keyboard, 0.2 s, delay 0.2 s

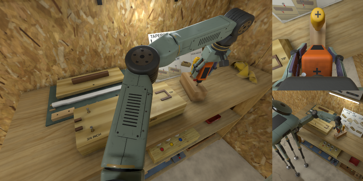R 335 326 514, -1 97 24, 100 0 6, 66. Base. Camera 477, 0 66 75, 100 0 0

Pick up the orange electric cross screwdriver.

> x40
